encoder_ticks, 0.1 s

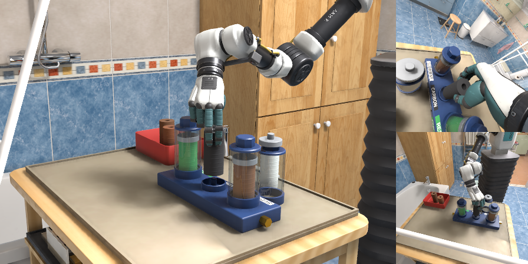R joints 24 32 86 48 -78 -26, 538 -388 964, 0 1 -100, 91 42 0, 35, tips 16 20 124, 25 69 125, 6 71 125, -10 43 56, -22 42 51. Torso joints 447. Base. Camera 1429 112 1244, -83 -50 -25, -52 85 0
2326,2411,3022,2590,1165,1749,35,16,20,124,25,69,125,6,71,125,-10,43,56,-22,42,51,447,0,0,2048

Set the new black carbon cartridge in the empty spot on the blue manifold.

2318,2408,3024,2583,1179,1751,20,20,62,108,22,49,119,5,50,117,-11,43,56,-21,41,51,447,0,0,2048
